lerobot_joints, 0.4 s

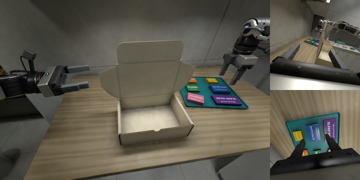R joints 107 48 -119 50 -73 86 -88, 541 -469 982, -1 -4 -100, -100 6 0, 69. L joints 91 66 -107 101 13 45 -113, 470 141 1065, 21 -98 0, -98 -21 0, 100. Torso joints 398. Base. Head -4 40. Camera 125 -6 1280, 76 -5 -64, -7 -100 0
{"right_j1.pos": 107.4, "right_j2.pos": 48.2, "right_j3.pos": -118.6, "right_j4.pos": 49.9, "right_j5.pos": -73.4, "right_j6.pos": 86.2, "right_j7.pos": -88.1, "right_grip.pos": 63, "left_j1.pos": 90.6, "left_j2.pos": 66.1, "left_j3.pos": -106.8, "left_j4.pos": 100.8, "left_j5.pos": 13.4, "left_j6.pos": 45.1, "left_j7.pos": -112.6, "left_grip.pos": 91, "t1.pos": 397.6, "forward.pos": 0.0, "left.pos": 0.0, "turn_left.pos": 0.0, "pan.pos": -4.1, "tilt.pos": 39.9}

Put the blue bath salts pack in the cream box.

{"right_j1.pos": 105.1, "right_j2.pos": 46.3, "right_j3.pos": -117.4, "right_j4.pos": 44.2, "right_j5.pos": -71.1, "right_j6.pos": 86.2, "right_j7.pos": -88.3, "right_grip.pos": 63, "left_j1.pos": 90.6, "left_j2.pos": 66.3, "left_j3.pos": -106.6, "left_j4.pos": 101.4, "left_j5.pos": 13.5, "left_j6.pos": 44.6, "left_j7.pos": -112.7, "left_grip.pos": 91, "t1.pos": 397.6, "forward.pos": 0.0, "left.pos": 0.0, "turn_left.pos": 0.0, "pan.pos": -3.9, "tilt.pos": 39.9}
